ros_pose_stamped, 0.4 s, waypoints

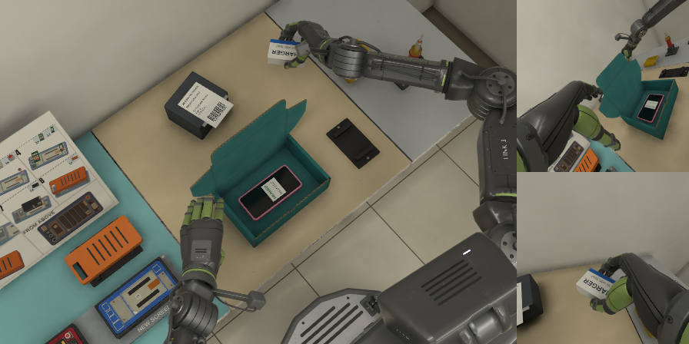R 690 -267 150, 40 36 -84, 80 -58 14, 49, tips 15 11 125, 24 77 125, 7 73 125, -10 43 56, -22 42 51. L 417 147 253, 29 -30 -91, -70 58 -42, 96, tips 15 12 123, 21 -106 124, 4 -106 125, -13 -107 122, -28 -104 102. Base. Camera 122 265 1360, 29 -22 -93, -64 -77 -2
right_pose: {position: {x: 0.6898, y: -0.2673, z: 0.1497}, orientation: {x: -0.845, y: -0.455, z: -0.273, w: 0.065}}
right_gripper: {position: 0.0488}
right_thumb: {thumb_x: 0.0150, thumb_y: 0.0113, thumb_z: 0.1246}
right_index: {index_x: 0.0243, index_y: 0.0772, index_z: 0.1255}
right_middle: {middle_x: 0.0066, middle_y: 0.0729, middle_z: 0.1251}
right_ring: {ring_x: -0.0101, ring_y: 0.0433, ring_z: 0.0557}
right_little: {little_x: -0.0218, little_y: 0.0419, little_z: 0.0505}
left_pose: {position: {x: 0.4172, y: 0.1475, z: 0.2525}, orientation: {x: -0.412, y: 0.886, z: -0.203, w: 0.071}}
left_gripper: {position: 0.0960}
left_thumb: {thumb_x: 0.0150, thumb_y: 0.0120, thumb_z: 0.1231}
left_index: {index_x: 0.0211, index_y: -0.1057, index_z: 0.1242}
left_middle: {middle_x: 0.0040, middle_y: -0.1062, middle_z: 0.1253}
left_ring: {ring_x: -0.0125, ring_y: -0.1069, ring_z: 0.1215}
left_little: {little_x: -0.0281, little_y: -0.1044, little_z: 0.1022}
base: {forward: 0.0000, left: 0.0000, turn_left: 0.000}

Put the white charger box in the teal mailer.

right_pose: {position: {x: 0.5743, y: -0.2397, z: 0.2337}, orientation: {x: -0.742, y: -0.608, z: -0.254, w: 0.121}}
right_gripper: {position: 0.0338}
right_thumb: {thumb_x: 0.0173, thumb_y: 0.0274, thumb_z: 0.1229}
right_index: {index_x: 0.0235, index_y: 0.0691, index_z: 0.1244}
right_middle: {middle_x: 0.0061, middle_y: 0.0655, middle_z: 0.1231}
right_ring: {ring_x: -0.0104, ring_y: 0.0428, ring_z: 0.0559}
right_little: {little_x: -0.0213, little_y: 0.0414, little_z: 0.0514}
left_pose: {position: {x: 0.4172, y: 0.1476, z: 0.2526}, orientation: {x: -0.412, y: 0.886, z: -0.203, w: 0.071}}
base: {forward: -0.0001, left: -0.0002, turn_left: 0.000}
